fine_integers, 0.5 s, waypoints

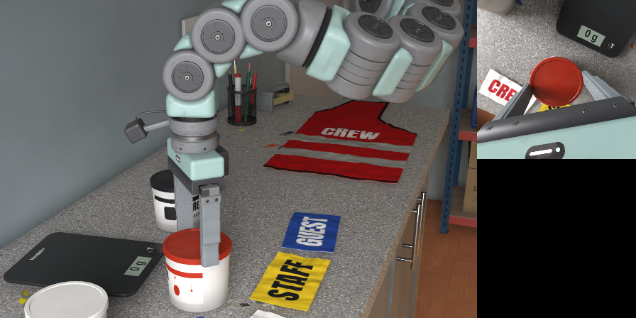R 430 200 96, 0 0 -100, 35 -94 0, 100. Base. Camera 399 1073 539, -3 -94 -34, -100 4 0
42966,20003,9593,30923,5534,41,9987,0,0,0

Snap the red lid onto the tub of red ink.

42763,19892,8195,30952,5509,30,8993,0,12,-1
